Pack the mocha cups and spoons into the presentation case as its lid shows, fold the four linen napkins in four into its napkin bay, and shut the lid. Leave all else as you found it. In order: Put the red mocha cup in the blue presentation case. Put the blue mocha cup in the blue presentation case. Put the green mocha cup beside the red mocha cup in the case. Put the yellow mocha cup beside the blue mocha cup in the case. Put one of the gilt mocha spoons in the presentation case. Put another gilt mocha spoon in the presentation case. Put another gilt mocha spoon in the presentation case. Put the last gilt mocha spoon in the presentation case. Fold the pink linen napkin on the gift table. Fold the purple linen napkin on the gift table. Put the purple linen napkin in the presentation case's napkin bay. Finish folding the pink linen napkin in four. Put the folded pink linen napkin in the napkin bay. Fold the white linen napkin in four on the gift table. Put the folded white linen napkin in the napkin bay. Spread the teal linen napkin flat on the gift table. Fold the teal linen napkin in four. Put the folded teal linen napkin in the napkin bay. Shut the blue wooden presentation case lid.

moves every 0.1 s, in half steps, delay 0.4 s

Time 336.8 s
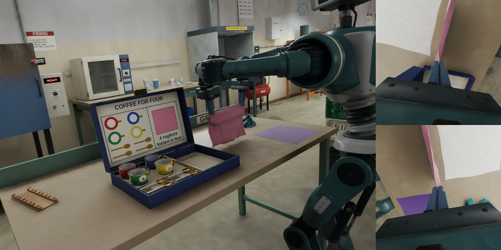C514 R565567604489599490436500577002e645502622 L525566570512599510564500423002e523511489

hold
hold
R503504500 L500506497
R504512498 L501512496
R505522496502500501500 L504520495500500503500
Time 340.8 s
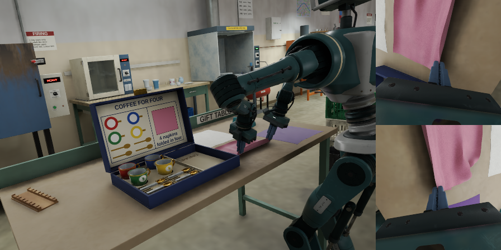C514 R592605573468594513439469573002e645518623 L551605538492594534561531427002e528525456

hold
hold
R504500498 L502500497497500500500
R508500493497500498500 L507498490496500499500
R515498483494500495500 L513498482494500495500
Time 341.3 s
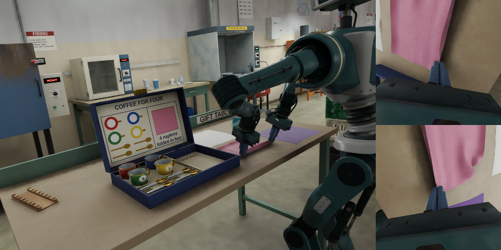C514 R593606571468594515439468573002e643521621 L553606536491593535561533428002e529525454

R519498477493500492500e497494500 L517498477490500493500
R523498475492500491500 L520498473490500493500
R525498473490500490500 L523498472490500493500
R526500472490500490500 L524500471489500492500e499490494
R525502473490500490500 L523502469487500490500
R523502472489500492500 L521502471488500489500
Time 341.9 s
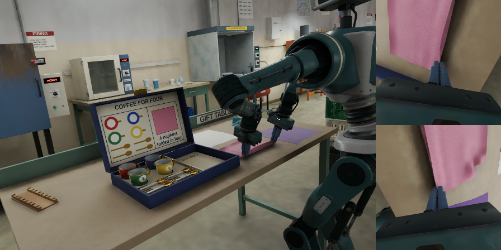C514 R596606568471595511438472574002e643521621 L555606533494595531562528426002e529525453

R522502474489500492500 L522502474489498492500
R517502480492500491500 L517502477492498494500
R512502487495500494500 L511502486494500495500
L505502494
hold
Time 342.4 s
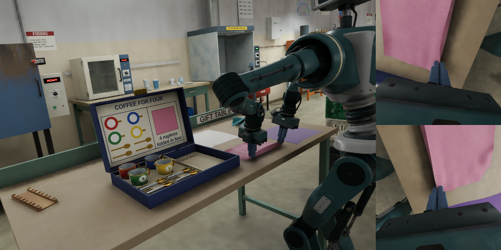C514 R602606560478598502437484576002e644522621 L561606526502598522563516424002e530523452

hold
R502504501500500500516 L498502499500500500516
R502506501 L498506499
hold
hold
